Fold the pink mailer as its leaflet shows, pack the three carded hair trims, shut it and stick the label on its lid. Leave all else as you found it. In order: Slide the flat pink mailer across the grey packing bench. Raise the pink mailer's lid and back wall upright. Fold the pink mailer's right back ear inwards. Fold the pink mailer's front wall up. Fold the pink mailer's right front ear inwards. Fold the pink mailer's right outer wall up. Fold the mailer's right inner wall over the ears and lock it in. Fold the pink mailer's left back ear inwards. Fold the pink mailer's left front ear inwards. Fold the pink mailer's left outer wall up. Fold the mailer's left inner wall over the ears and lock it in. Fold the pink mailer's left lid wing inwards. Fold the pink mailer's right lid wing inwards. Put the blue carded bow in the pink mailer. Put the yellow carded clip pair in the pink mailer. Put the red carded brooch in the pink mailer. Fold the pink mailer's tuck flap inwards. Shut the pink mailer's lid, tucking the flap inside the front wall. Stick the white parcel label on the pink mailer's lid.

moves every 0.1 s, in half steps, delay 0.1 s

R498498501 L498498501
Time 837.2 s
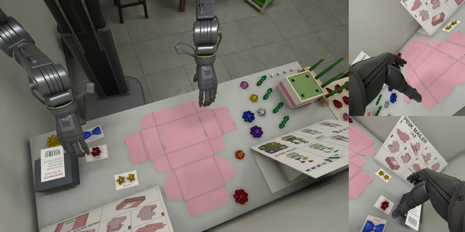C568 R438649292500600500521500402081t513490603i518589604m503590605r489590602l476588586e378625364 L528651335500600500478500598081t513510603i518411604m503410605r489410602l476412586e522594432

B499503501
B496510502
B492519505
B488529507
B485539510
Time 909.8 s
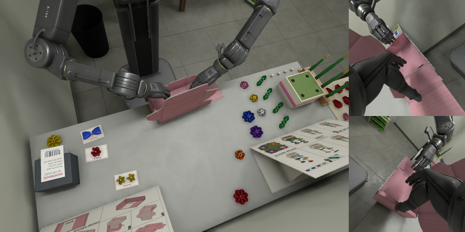C568 R491674342501600500592499540062t512502605i517576606m503577606r489577602l477576591e401636358 L541682363499600499589502545081t513510603i518410604m503410605r489410603l477415587e596619433

R545526520 L610488522e517474548
R527542514 L608500497
R511554507 L599514466501500497500
R502560503 L585528439
R498562501 L574536422
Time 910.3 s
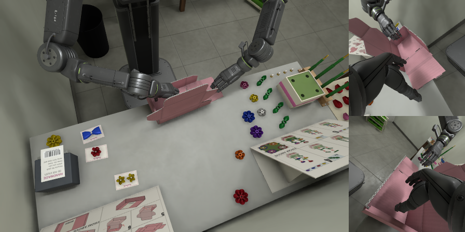C568 R499681345501600501592499539063t512501605i517576606m503577605r489577602l477576591e408640358 L563682363499600499589502545081t513510603i518411604m503410605r489410603l477414587e599615442

R497560499 L567540415501500497500
R497560499 L551532429
R497560502 L528520457
R498550504
R498534504
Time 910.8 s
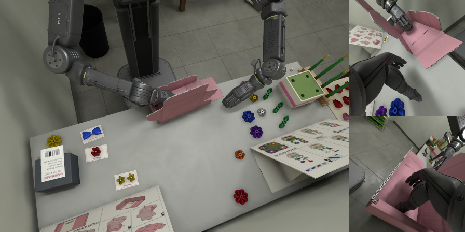C568 R499695345501600501592499539063t512501605i517576606m503577605r489577602l477576591e410646361 L575688349499600500589501545081t513510603i518411604m503410605r489410603l477414587e594621428

R498520501
R496518500t500501500
R496518500t500506500i500499500m500498500
Rt501513500i500496500m500497500
Rt501518500i500493500m500495500
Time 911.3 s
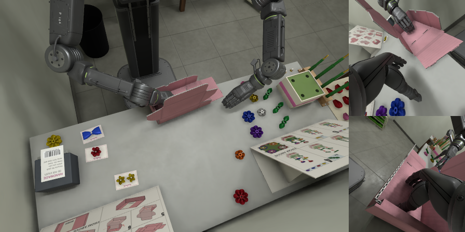C568 R499696345501600500592499539063t512501604i518577605m503576605r489577602l477576591e410646362 L575688350500600499589500545081t513510603i518411604m503410605r489410603l477413586e593621427

Rt501516500m500496500
Rt501512500i500495500m500497500
Rt500509500i500496500
Rt500507501m500499501
R497518502t500506501i500497501m500500501
Rt500505501i500498501
Rt500504500i500499500 L499498498
hold
hold
Rt500503501
Rm500501501 L497500499
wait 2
Lt515493502i501494498m500497500r500499499
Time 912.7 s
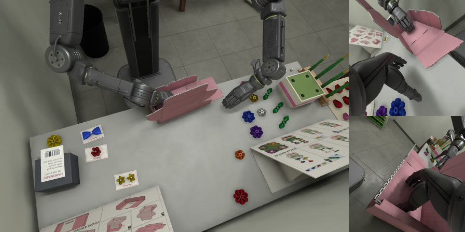C568 R500696345501600500592499539063t512500604i518576605m503575605r489577602l477576591e410646362 L575688349500600499589500545081t513510603i518411604m503410605r489410603l477413586e593621427

Lt541467497i502483491m500489498r499493497l498497498
Lt550441482i503476485m500473491r498483492l496494496
Lt533423466i504472477m501467484r497477487l492488491
Lt498429461i503483485m501474484r497476483l492487489
Lm500490492l493488488
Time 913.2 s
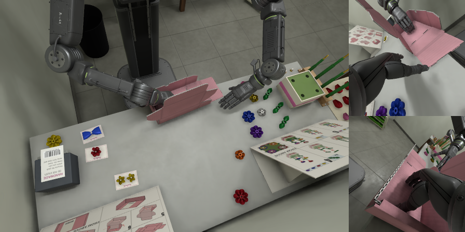C568 R500696345501600500592499539063t513500604i518576605m503575605r489577602l477577591e410646362 L575688349500600499589500545052t568446582i521385587m503380594r487391593l472406582e593621427

Lm500494494r499491492
hold
L493502497t496497499i500499499m500497497
L475514494r499500499
L458524493502498499500m500500499
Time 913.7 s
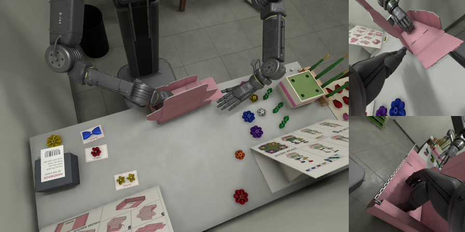C568 R500696345501600500592499539063t513500604i518576605m503575605r489577602l477577591e410646362 L575688349500600499589500545026t548413563i522379582m504371586r486378582l467399575e593621427

L452528506502496499500i500500499m500500499e497504499
L457522526500494500500
L466512549500494500500
L469506561500492500500i500500499
L465500561500490500500r500500501
